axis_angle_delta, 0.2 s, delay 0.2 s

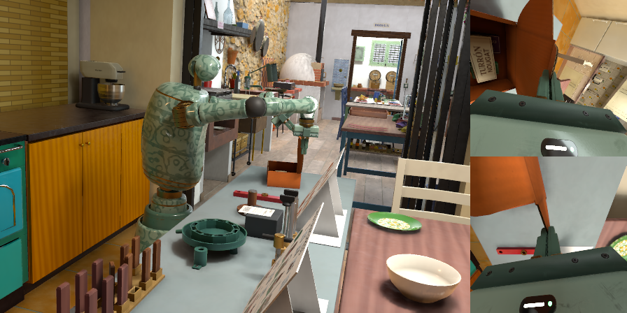R 635 -136 972, 1 3 -100, 100 0 1, 2. L 604 79 1033, 73 1 -68, 68 0 73, 2. Base. Camera 413 -2219 1372, -4 98 -21, 100 6 7

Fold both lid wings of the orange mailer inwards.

right position: -0.1 0.1 0.1; rotation: 0.27 0.96 0.06 0.5; gripper: 0.0
left position: -0.8 -0.1 -1.1; rotation: 0.03 -1.00 -0.01 16.8; gripper: 0.0
base: 0.0 0.0 0.0
